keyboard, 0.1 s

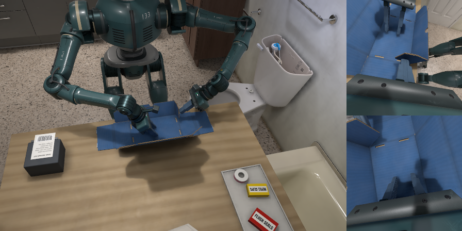R -47 906 697, 48 87 10, 23 -1 -97, 35. L 76 870 786, -71 68 -15, -22 -1 98, 0. Base. Camera 924, 3 75 66, 100 -4 0

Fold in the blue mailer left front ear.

L> d17 r1 s14 i1 l1
